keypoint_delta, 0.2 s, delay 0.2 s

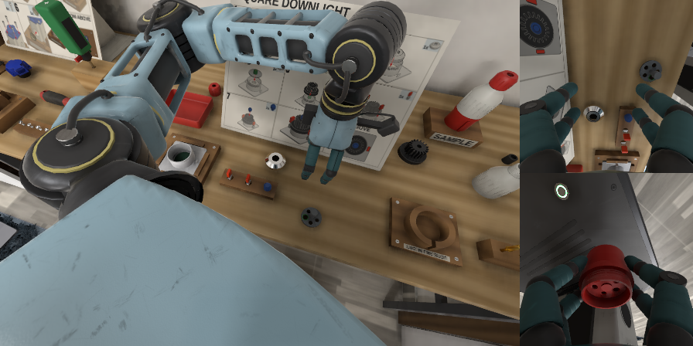R 91 865 -174, -26 96 -8, 29 0 -96, 41, tips 19 -29 130, 19 29 131, -19 30 131, -19 -25 130. L 116 358 239, 0 100 0, -26 0 -97, 70, tips 18 43 131, 19 -43 131, -19 -43 131, -19 43 131. Base. Head 43 60. Camera 1214, 0 87 50, 100 0 0

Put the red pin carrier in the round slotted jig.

R503493501504500485496499513t499519494i500471489m500469489r501524492 L499495501t500500500i500500500m500500500r500500500 B500500500 E500500
